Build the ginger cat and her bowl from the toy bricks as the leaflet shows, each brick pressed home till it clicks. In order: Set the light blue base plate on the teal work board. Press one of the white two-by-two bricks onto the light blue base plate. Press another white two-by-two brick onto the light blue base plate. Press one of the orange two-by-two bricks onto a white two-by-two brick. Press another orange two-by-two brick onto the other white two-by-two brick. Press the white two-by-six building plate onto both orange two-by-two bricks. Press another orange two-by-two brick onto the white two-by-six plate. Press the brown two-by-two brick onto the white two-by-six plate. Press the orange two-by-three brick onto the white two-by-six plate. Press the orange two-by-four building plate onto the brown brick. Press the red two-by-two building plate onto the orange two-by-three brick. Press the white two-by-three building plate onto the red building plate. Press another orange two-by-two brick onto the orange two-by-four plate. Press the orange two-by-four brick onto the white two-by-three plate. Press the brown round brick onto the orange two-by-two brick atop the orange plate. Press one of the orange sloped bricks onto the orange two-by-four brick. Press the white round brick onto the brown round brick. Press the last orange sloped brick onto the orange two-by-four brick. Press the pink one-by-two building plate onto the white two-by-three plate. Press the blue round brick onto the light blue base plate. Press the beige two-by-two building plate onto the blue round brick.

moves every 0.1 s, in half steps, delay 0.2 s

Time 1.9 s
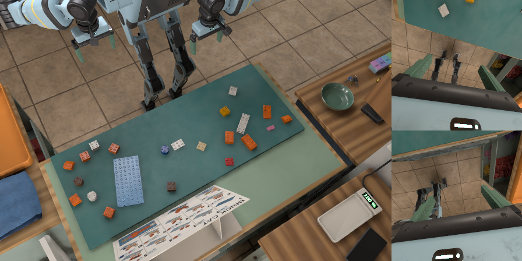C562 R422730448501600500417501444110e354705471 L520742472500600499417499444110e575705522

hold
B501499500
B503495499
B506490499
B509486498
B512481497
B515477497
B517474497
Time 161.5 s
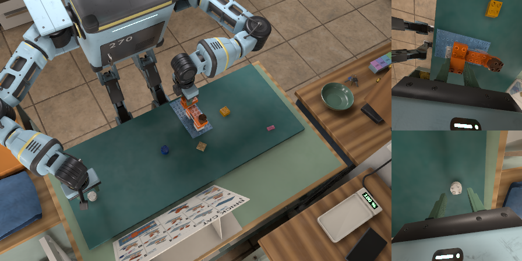C562 R416786336500600500416500446049e354723380 L502770429506600505553501415031e562720469

L500500500497500510500
hold
L498502500
L498504502
L500506502
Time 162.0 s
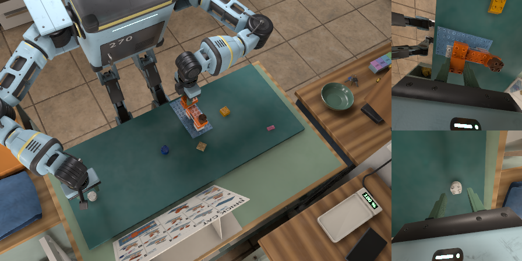C562 R416786336500600500416500446049e354723380 L502770429499600503553503415031e564721472

L502510500
L502514500
L500520500
L500526500
L500530500
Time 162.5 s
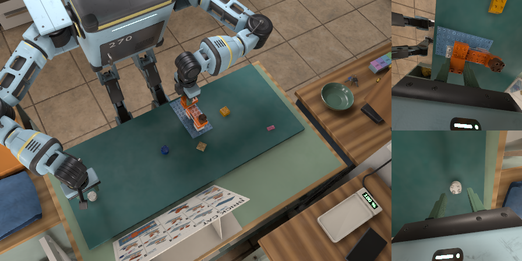C562 R416786337500600500416500446049e354723380 L502771429500600502553502415031e564721472

hold
hold
hold
L502514500
L502500500
L500496498498500500500
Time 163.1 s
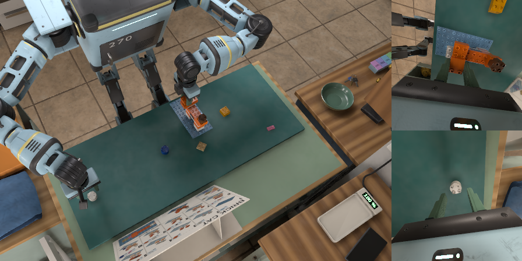C562 R416786337500600500416500446049e354723380 L502771429500600502553502415031e564721472

L500496498494500498500
L498500500
L498504500
L500508500
L500508500
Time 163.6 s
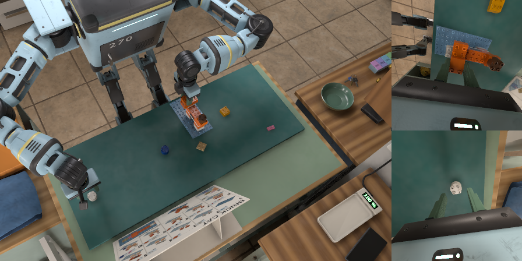C562 R416786336500600500416500446049e354723380 L502771429500600500553500415031e564721473

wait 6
L500506498
hold
L498506498
hold
hold
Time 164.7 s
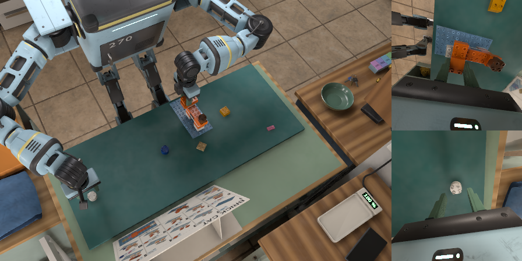C562 R416786337500600500416500446049e354723380 L501771429500600500553500415031e564722472

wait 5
L498504498
L498502498
hold
hold
hold
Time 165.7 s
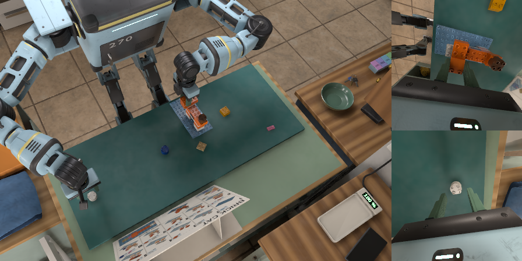C562 R416786336500600500416500446049e354723380 L501771428500600500553500415031e564722472

L498502498
hold
hold
L500504500
L500506500
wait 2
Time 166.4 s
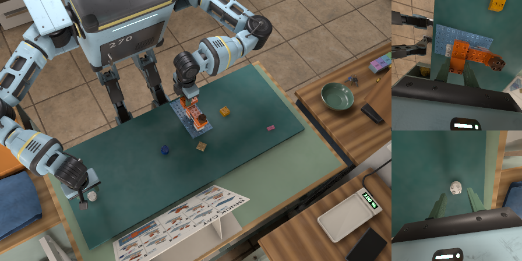C562 R416786336500600500416500446049e354723380 L501771428500600500553500415031e564722472

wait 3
L500508500498500502500
L500512500498500504500
L502514502498500504500
L502516502498500504500
L502518502
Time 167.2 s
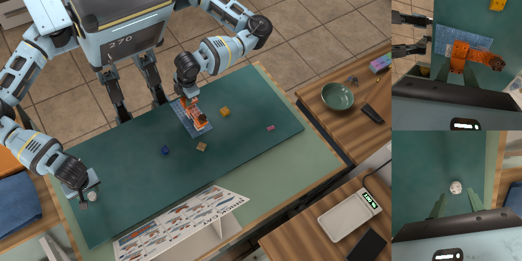C562 R416786337500600500416500446049e354723380 L501772428498600499553500415031e565722473

L502522502498500502500
hold
hold
hold
hold
